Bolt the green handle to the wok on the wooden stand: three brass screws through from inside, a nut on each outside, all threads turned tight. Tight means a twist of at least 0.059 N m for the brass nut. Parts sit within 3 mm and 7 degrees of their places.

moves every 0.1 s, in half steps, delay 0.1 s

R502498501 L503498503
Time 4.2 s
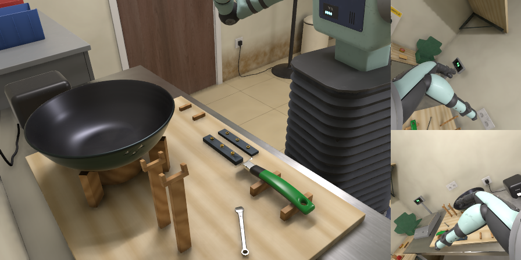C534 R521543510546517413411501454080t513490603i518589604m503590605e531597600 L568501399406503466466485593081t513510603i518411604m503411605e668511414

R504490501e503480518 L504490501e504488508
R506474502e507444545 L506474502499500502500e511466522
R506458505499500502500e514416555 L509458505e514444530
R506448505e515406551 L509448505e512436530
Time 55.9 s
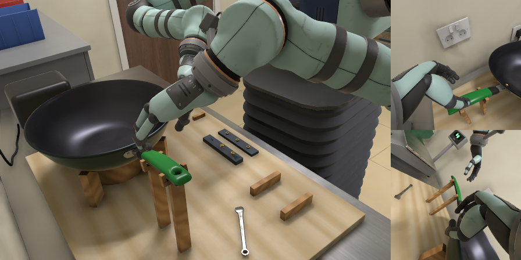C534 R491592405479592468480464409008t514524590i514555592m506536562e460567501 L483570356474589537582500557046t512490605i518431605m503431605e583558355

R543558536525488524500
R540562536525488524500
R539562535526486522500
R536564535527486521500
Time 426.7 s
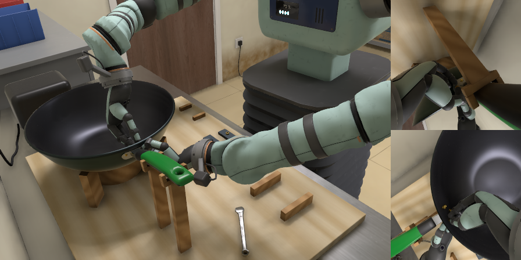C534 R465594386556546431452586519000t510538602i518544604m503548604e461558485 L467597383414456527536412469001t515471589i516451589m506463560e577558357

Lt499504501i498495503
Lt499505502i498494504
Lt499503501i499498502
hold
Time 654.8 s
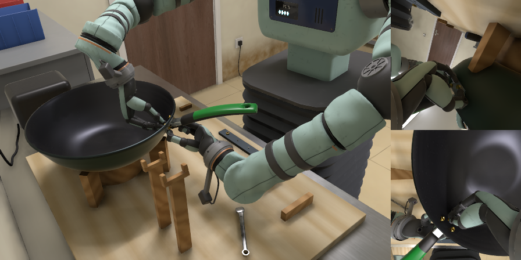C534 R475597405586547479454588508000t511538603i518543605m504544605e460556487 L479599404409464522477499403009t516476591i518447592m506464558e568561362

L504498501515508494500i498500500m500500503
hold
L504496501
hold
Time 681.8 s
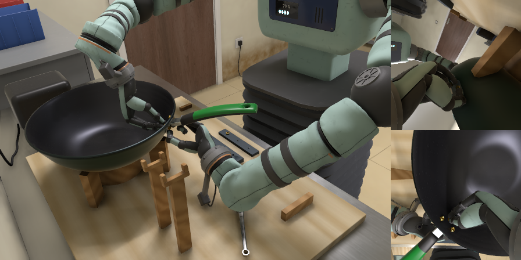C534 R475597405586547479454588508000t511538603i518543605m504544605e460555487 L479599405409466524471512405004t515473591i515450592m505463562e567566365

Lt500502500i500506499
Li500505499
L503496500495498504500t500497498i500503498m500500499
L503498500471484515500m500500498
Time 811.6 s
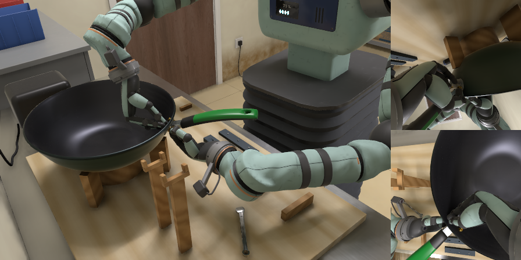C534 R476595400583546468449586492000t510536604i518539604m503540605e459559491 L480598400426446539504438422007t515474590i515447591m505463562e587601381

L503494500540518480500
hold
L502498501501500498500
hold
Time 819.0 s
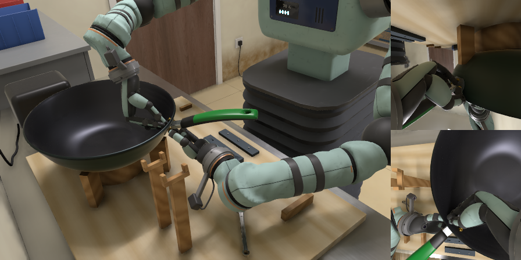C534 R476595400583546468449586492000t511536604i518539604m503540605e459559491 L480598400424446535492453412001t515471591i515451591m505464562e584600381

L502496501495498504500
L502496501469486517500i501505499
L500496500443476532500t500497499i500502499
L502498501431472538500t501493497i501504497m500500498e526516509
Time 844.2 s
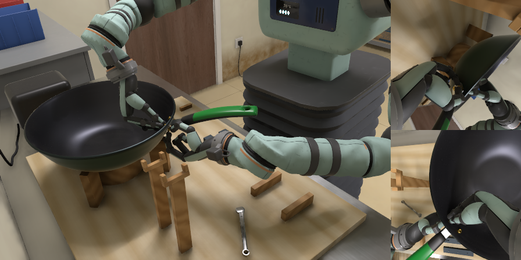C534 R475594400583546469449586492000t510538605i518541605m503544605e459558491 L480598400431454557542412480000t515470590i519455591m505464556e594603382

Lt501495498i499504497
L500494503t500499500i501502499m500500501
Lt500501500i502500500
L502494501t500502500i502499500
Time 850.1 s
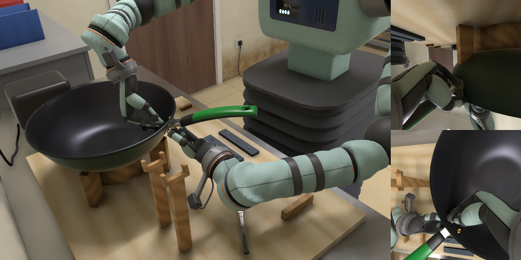C534 R475594400583546469449586492000t510540604i518538604m503545606e459558491 L480597399423446535492453412006t515474590i515448591m506464562e584598380

R502498501
R499496502t503505498i499499499m501498498 Li500499501
R498496503t503496500i500506501m500503499 Li499499501
R495494504t503487501i500514502m500508500
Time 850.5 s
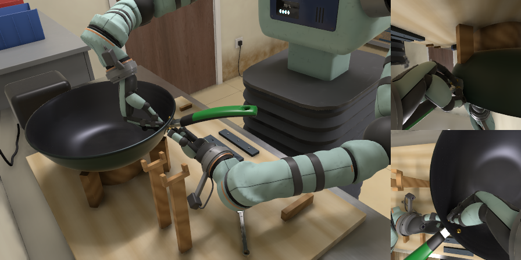C534 R475594400583546469449586492000t510540604i518538604m503545606e459558491 L480597399424446536493453412006t515474590i515447591m506464562e584598380

R494490505t503485501i500515502m500508500 Li499500501
R494488505i500512501
hold
hold
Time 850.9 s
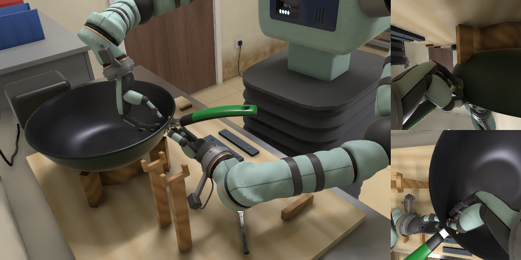C534 R474593401583546469449586492012t513527604i518552605m503553605e459557492 L480597399424446536493453412006t515474590i515447592m506464562e584598380

hold
hold
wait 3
Li500501499
hold
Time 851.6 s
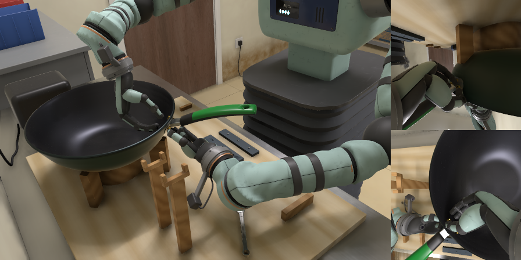C534 R473593401583546469449586492016t513525604i518553605m503554606e459557492 L480597399424446535493453412006t515474590i515447592m506464562e584598380

hold
R505500504t500501500m500498500
R508502503500502500500m500499500
R507500500t500506499i500497499m500498499
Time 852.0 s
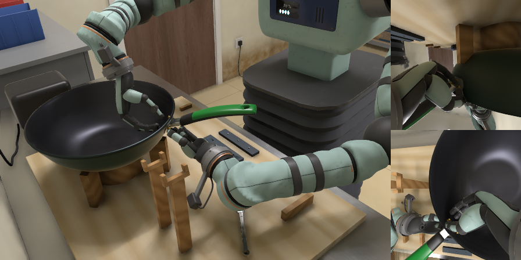C534 R474593401583546469449586492016t513525604i518553605m503554606e459557492 L480597399424446535493453412006t515474590i515447591m506464562e584598380

R508500499t500501500i500499500m500499500 Lm500500501
Rt500503499i500498500m500498499
R506500499t500500501i500500501m500499501
Rt500501500m500499500
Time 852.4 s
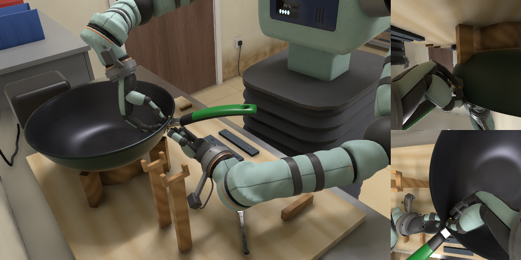C534 R475594401583546468449586492011t513528604i518552605m503552605e459558492 L480597399424446535493453412006t515474590i515447591m506464562e584598380

R504498501t500505499i500498499m500498499
R504498501t500499500i500499500m500499500
R504498501
Rm500501501
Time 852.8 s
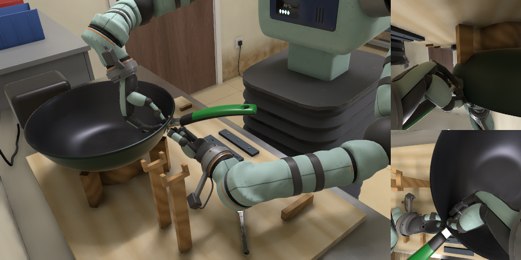C534 R476594400583546468449586492008t513529604i518551605m503550605e459558491 L480597399424446535493453412006t515474590i515447591m506464562e584598380

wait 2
Rt500504500i500495500m500495500
hold
Ri500494500m500494500
Rt500504501i500494500m500494500
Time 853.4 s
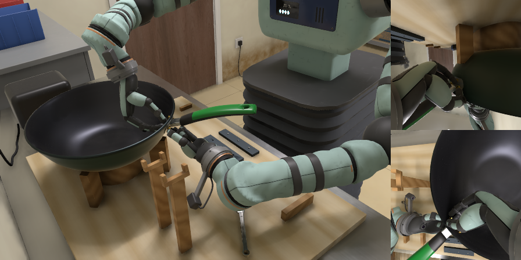C534 R476594401583546468449586492004t513530604i518548606m503547606e459558492 L480597399424446535493453412006t515474590i515447591m506464562e584598380

Rt500504500i500497500
Rt500502500m500499499
Rt500504498i499496498m500499498
Ri499497498m500498498
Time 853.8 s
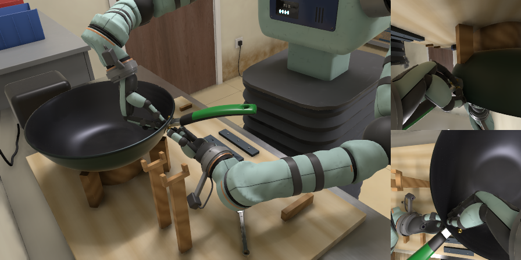C534 R475594401583546468449586492000t513533605i518543606m503543606e459558492 L480597399424446536493453412006t515474590i515447591m506464562e584598380

Rt500507498i500496499m500496499
Ri500497499
Rt501506498i500498499
Rt501506498i499497499
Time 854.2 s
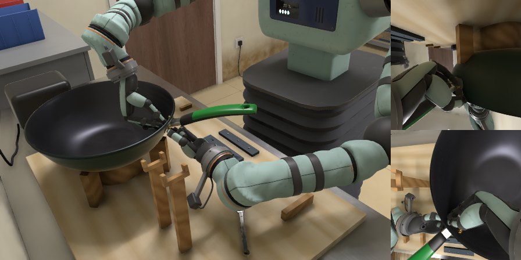C534 R475594401583546468449586492000t512533605i518541605m503541605e459558492 L480597399424446535493453412006t515474590i515447591m506464562e584598380

Rt501506498
Rm501500500
hold
hold
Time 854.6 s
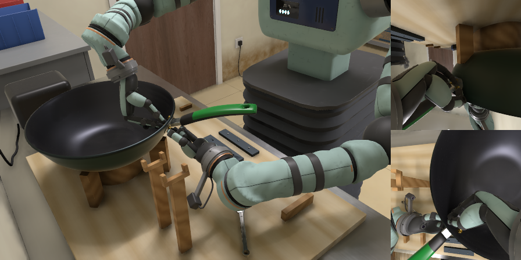C534 R476594401583546468449586492000t512534604i517541605m503540605e459558492 L480597399424446535493453412006t515474590i515447591m506464562e584598380

R504498501t501504499m500499500
Rt501505499
hold
Rt501506498i500496498
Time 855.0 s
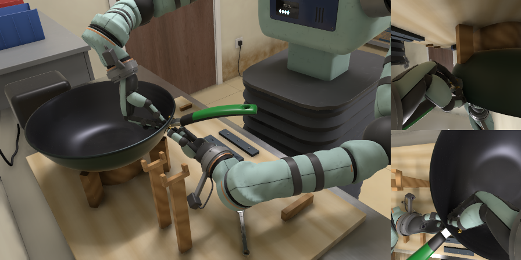C534 R476594401583546468449586492000t512534604i517541605m504540605e459558492 L480597399424446536493453412006t515474590i515448591m506464562e584598380

Ri500497499
Rt501506498i500495498m500499499
Ri500496498m500500499
hold
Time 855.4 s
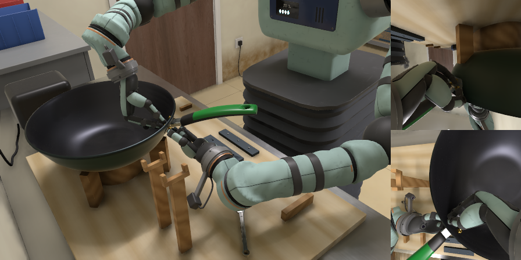C534 R476594401583546468449586492000t513534604i518542605m504540605e459558492 L480597399424446536493453412006t515474590i515448591m506464562e584598380

R504496501i499497499
hold
Rt500504499i499497499
Rm500499500
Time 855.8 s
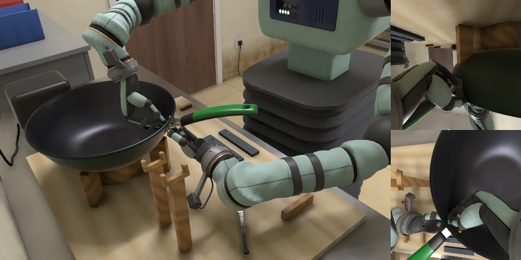C534 R476594401583546468449586492000t513535604i518542606m504541604e459558492 L480597399424446535493453412006t515474590i515448591m506464562e584598380

hold
Rt501504499i500496499m500498500
hold
hold
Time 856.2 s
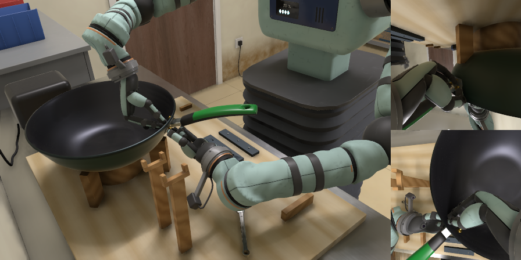C534 R476594401583546468449586492000t512535604i518542605m503541605e459558492 L480597399424446535493453412006t515474590i515448591m506464562e584598380

R504498501 L505496504
L506496505
R504498501 Li500499501
hold
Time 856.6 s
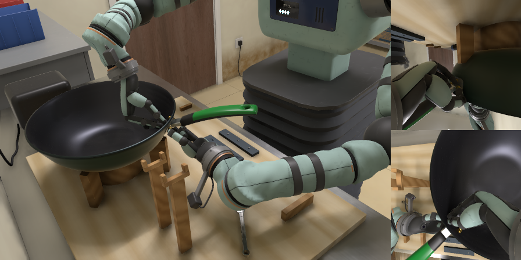C534 R476594401583546468449586492000t512534605i518542605m503540605e459558492 L480597400424446535493453412005t515474590i515449591m506464562e584598380

hold
Rt501506498i499495498
hold
Li500498500
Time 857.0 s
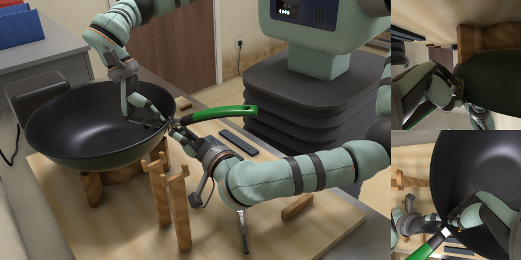C534 R476594400583546468449586492000t512534605i518541605m503540605e459558492 L480597400424446536493453412005t515474590i515448591m506464562e585599380

L500494503
hold
Li499498501
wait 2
Li499498502
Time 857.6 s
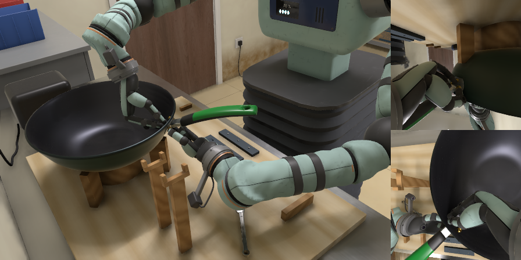C534 R476594400583546468449586492000t512534604i518541605m503540605e459558492 L480597400424446536493453412006t515474590i515448591m506464563e584598380

L502496504t500496500i500503501
Li501504501
L502496504t500496500i501504500
Lt500502500i501505500
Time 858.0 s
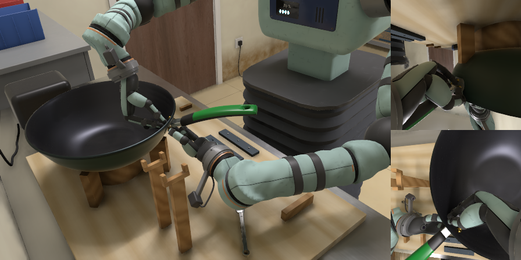C534 R476594401583546468449586492000t512535604i518541605m503540605e459558492 L480597400424446536493453412002t515471590i516451592m506464563e585599380

L500498503i500505500
Li500505500
L502496504486494509500t499500500i500501500
L502498501456480524500t500496498i500502498m500500499
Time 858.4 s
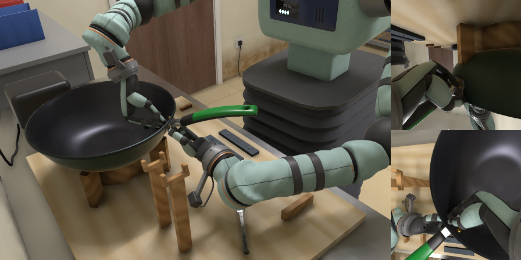C534 R476594400583546468449586492000t512535604i518541605m503540605e459558492 L480597400424446536496449414002t515473590i516456592m506464563e585599380

L500498500435472536500t500495498m500500498e525514504
L503498500428472538500t501494499i501503499m500500497
L502498501428474535500
L500496500426474534500t500495499m500500498
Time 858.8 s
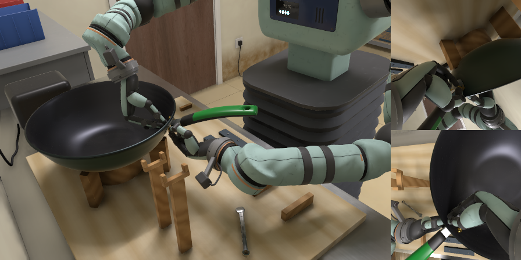C534 R476594400583546468449586492000t512534604i518541605m503540605e459558492 L480598400430448550529416454000t515472590i516455592m506464560e592602380

L500496500442480526500t500495498i500504498m500500498
L500496503473490512500t500494498i500505497m500500498
hold
L500496503500500500500t500493497i501506496m500500498
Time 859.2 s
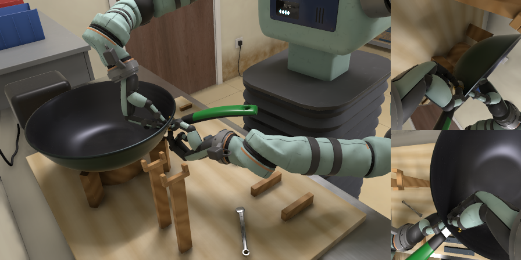C534 R476594400583546468449586492000t512534604i518541605m503540605e459558492 L480598400431454556543412480000t515471591i516455592m506463558e595603380

hold
Lt501492496i502507495m500500498
Lt501496498i501504498m500500499
L502494504t501500500i500500501m500500501
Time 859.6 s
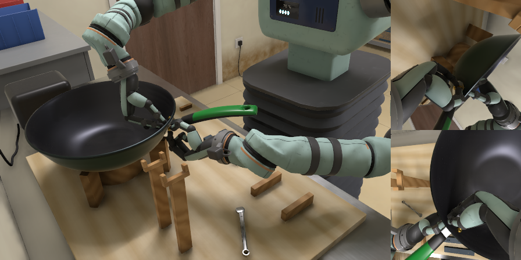C534 R476594400583546468449586492000t512534604i518541605m503540605e459558492 L480598400431454556542412480000t514471591i517455591m506463556e595602380

Lt500501500i498499500
Lt500502500i499498500
L500496503516506492500t500503500i499497500
L500496503547516478500t500504500i499497500
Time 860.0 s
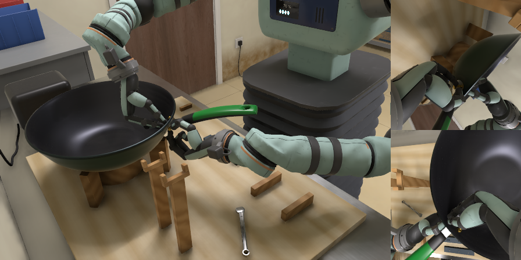C534 R476594400583546468449586492000t512534604i518541605m503540605e459558492 L480597401431454556541412478002t515473591i516453591m506463557e595602380

L503496502569524469500i499496500
L503496502574526466500t500501500i499495500m500500502
L503494502572528465500t500499500m500500504
L504494501571530463500t500498500
